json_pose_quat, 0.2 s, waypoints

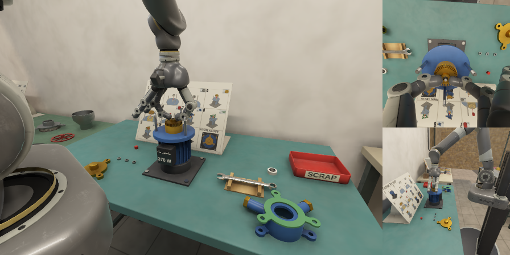R 467 158 182, 0 0 -100, -38 93 0, 12, tips 0 -20 158, 30 124 158, 0 15 160, -30 124 158. Camera 104 -285 371, 66 66 -36, 70 -71 -2
{"arm": {"position": [0.467, 0.158, 0.182], "rotation": [0.001, -0.192, 0.981, 0.001], "gripper": 0.012, "thumb": [0.000, -0.020, 0.158], "index": [0.030, 0.124, 0.158], "middle": [0.000, 0.015, 0.160], "ring": [-0.030, 0.124, 0.158]}}

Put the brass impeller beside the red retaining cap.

{"arm": {"gripper": 0.000, "thumb": [0.000, -0.015, 0.156], "index": [0.030, 0.120, 0.161], "middle": [0.000, 0.008, 0.157], "ring": [-0.030, 0.119, 0.161]}}
